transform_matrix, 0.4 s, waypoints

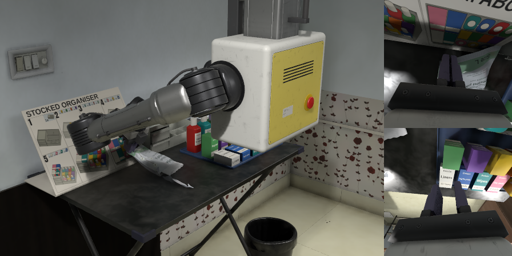R 372 -237 927, -1 1 -100, 30 -95 -1, 26. L 555 39 837, 43 0 -90, 1 -100 0, 2. Base. Camera -679 1087 1467, 63 -71 -33, -75 -66 -1
right matrix: 0.954 0.300 -0.008 0.372 0.300 -0.954 0.006 -0.237 -0.006 -0.008 -1.000 0.927; gripper: 0.026
left matrix: 0.905 0.009 0.426 0.555 0.009 -1.000 0.002 0.039 0.426 0.002 -0.905 0.837; gripper: 0.002
base: 0.000 0.000 0.000

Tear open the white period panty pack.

right matrix: 0.937 0.350 -0.005 0.385 0.350 -0.937 0.001 -0.265 -0.005 -0.003 -1.000 0.938
left matrix: 0.782 0.010 0.623 0.539 0.006 -1.000 0.009 0.040 0.623 -0.003 -0.782 0.870; gripper: 0.003
